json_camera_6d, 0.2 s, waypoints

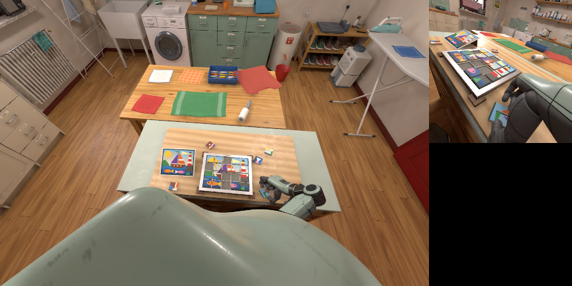R 271 267 891, -32 64 70, -36 -77 53, 29, tips 22 23 129, 22 89 130, 8 53 89, -13 48 80. Base. Head 46 55. Camera 912, 0 -57 -82
{"arm": {"position": [0.271, 0.267, 0.891], "rotation": [-0.875, 0.087, -0.476, -0.364, -0.767, 0.529], "gripper": 0.029, "thumb": [0.022, 0.023, 0.129], "index": [0.022, 0.089, 0.130], "middle": [0.008, 0.053, 0.089], "ring": [-0.013, 0.048, 0.080]}, "base": [0.000, 0.000, 0.000], "head": [0.804, 0.968]}

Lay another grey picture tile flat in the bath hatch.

{"arm": {"position": [0.271, 0.271, 0.898], "rotation": [-0.876, 0.088, -0.475, -0.364, -0.767, 0.529], "gripper": 0.028, "thumb": [0.022, 0.024, 0.128], "index": [0.022, 0.088, 0.130], "middle": [0.008, 0.053, 0.088], "ring": [-0.013, 0.048, 0.080]}, "base": [0.000, 0.000, 0.000], "head": [0.802, 0.968]}
